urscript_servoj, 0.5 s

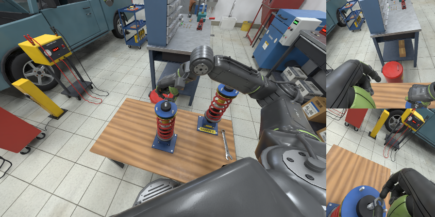R joints 68 57 -54 125 77 -76 25, 421 -159 1062, -5 3 -100, 78 63 -2, 7, tips 19 31 107, 18 61 108, 6 44 66, -10 42 58, -21 41 53. L joints 124 18 -61 84 95 -95 71, 405 -35 1402, -8 -36 -93, -98 20 0, 44, tips 15 -6 124, 15 -87 126, 6 -43 74, -10 -40 66, -22 -39 60. Torso joints 459. Base. Camera 96 -27 1423, 60 -22 -77, -34 -94 0
servoj([1.1836, 1.0019, -0.9490, 2.1777, 1.3465, -1.3320, 0.4338]) # right
rq_move(237) # right
set_thumb([0.019, 0.031, 0.107]) # right
set_index([0.018, 0.061, 0.108]) # right
set_middle([0.006, 0.044, 0.066]) # right
set_ring([-0.010, 0.042, 0.058]) # right
set_little([-0.021, 0.041, 0.053]) # right
servoj([2.1568, 0.3080, -1.0704, 1.4700, 1.6603, -1.6642, 1.2471]) # left
rq_move(137) # left
set_thumb([0.015, -0.006, 0.124]) # left
set_index([0.015, -0.087, 0.126]) # left
set_middle([0.006, -0.043, 0.074]) # left
set_ring([-0.010, -0.040, 0.066]) # left
set_little([-0.022, -0.039, 0.060]) # left
set_torso([0.459])
set_base([0.000, 0.000, 0.0000])

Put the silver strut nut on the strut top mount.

servoj([1.1776, 0.9981, -0.9436, 2.1502, 1.3873, -1.3292, 0.4223]) # right
rq_move(248) # right
set_thumb([0.018, 0.032, 0.106]) # right
set_index([0.019, 0.057, 0.106]) # right
set_middle([0.007, 0.044, 0.066]) # right
set_little([-0.021, 0.041, 0.052]) # right
set_thumb([0.014, -0.006, 0.125]) # left
set_ring([-0.010, -0.040, 0.065]) # left
set_little([-0.021, -0.039, 0.060]) # left
set_base([0.000, 0.000, 0.0005])
